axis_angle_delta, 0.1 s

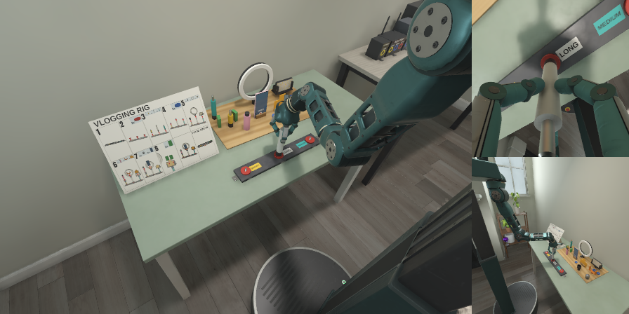R 437 -223 131, 2 0 -100, -99 -14 -2, 19, tips 0 -17 151, 13 7 150, -19 11 152. Base. Camera 61 434 846, 46 -47 -76, -72 -70 0

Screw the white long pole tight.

position: -0.1 0.4 0.0; rotation: -0.11 0.70 -0.71 0.7; gripper: 1.9; thumb: 0.0 -0.1 0.0; index: 0.1 0.0 0.0; middle: -0.1 0.0 0.0
base: 0.0 0.0 0.0
